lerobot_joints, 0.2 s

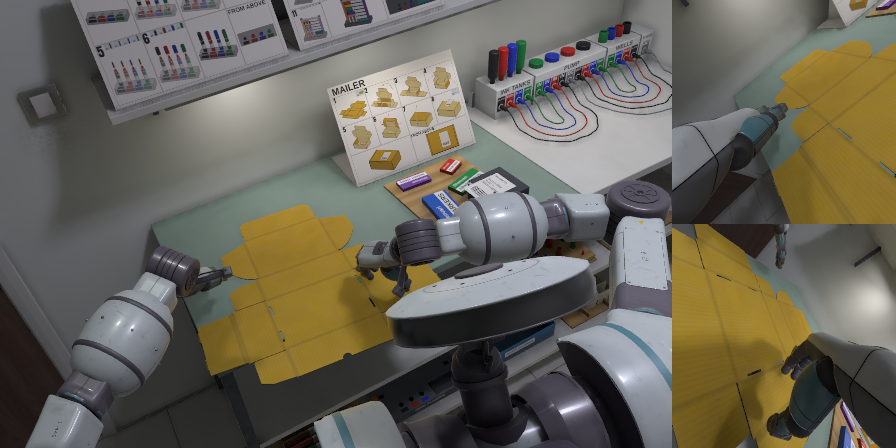R joints 119 42 -85 126 46 -79 42, 688 -41 852, 23 -26 -94, 78 62 2, 72, tips 21 11 153, 30 104 155, 6 104 155. L joints 110 71 -70 111 71 -71 38, 730 372 859, -13 -2 -99, -99 6 13, 35, tips 73 -128 92, 37 -177 119, 6 -190 126. Torso joints 280. Base. Camera -270 260 1879, 75 -15 -64, -29 -95 -11
{"right_j1.pos": 119.4, "right_j2.pos": 42.0, "right_j3.pos": -85.5, "right_j4.pos": 126.2, "right_j5.pos": 45.7, "right_j6.pos": -79.0, "right_j7.pos": 41.8, "right_grip.pos": 61, "right_thumb_x.pos": 21.3, "right_thumb_y.pos": 11.5, "right_thumb_z.pos": 153.1, "right_index_x.pos": 29.7, "right_index_y.pos": 103.8, "right_index_z.pos": 154.7, "right_middle_x.pos": 5.8, "right_middle_y.pos": 104.4, "right_middle_z.pos": 154.6, "left_j1.pos": 110.1, "left_j2.pos": 71.1, "left_j3.pos": -70.0, "left_j4.pos": 111.1, "left_j5.pos": 70.6, "left_j6.pos": -71.5, "left_j7.pos": 38.1, "left_grip.pos": 29, "left_thumb_x.pos": 72.6, "left_thumb_y.pos": -128.0, "left_thumb_z.pos": 91.7, "left_index_x.pos": 37.4, "left_index_y.pos": -176.9, "left_index_z.pos": 119.4, "left_middle_x.pos": 6.4, "left_middle_y.pos": -189.7, "left_middle_z.pos": 125.8, "t1.pos": 279.9, "forward.pos": 0.0, "left.pos": 0.0, "turn_left.pos": 0.0}

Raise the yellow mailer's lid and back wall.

{"right_j1.pos": 119.8, "right_j2.pos": 41.2, "right_j3.pos": -87.4, "right_j4.pos": 128.8, "right_j5.pos": 42.2, "right_j6.pos": -77.3, "right_j7.pos": 36.7, "right_grip.pos": 61, "right_thumb_x.pos": 21.3, "right_thumb_y.pos": 10.9, "right_thumb_z.pos": 153.1, "right_index_x.pos": 29.7, "right_index_y.pos": 103.5, "right_index_z.pos": 154.7, "right_middle_x.pos": 5.8, "right_middle_y.pos": 104.2, "right_middle_z.pos": 154.6, "left_j1.pos": 109.0, "left_j2.pos": 72.9, "left_j3.pos": -70.7, "left_j4.pos": 106.2, "left_j5.pos": 77.1, "left_j6.pos": -61.7, "left_j7.pos": 23.1, "left_grip.pos": 30, "left_thumb_x.pos": 72.7, "left_thumb_y.pos": -127.8, "left_thumb_z.pos": 91.6, "left_index_x.pos": 37.4, "left_index_y.pos": -176.9, "left_index_z.pos": 119.3, "left_middle_x.pos": 6.4, "left_middle_y.pos": -189.9, "left_middle_z.pos": 125.7, "t1.pos": 280.3, "forward.pos": 0.0, "left.pos": 0.0, "turn_left.pos": 0.0}
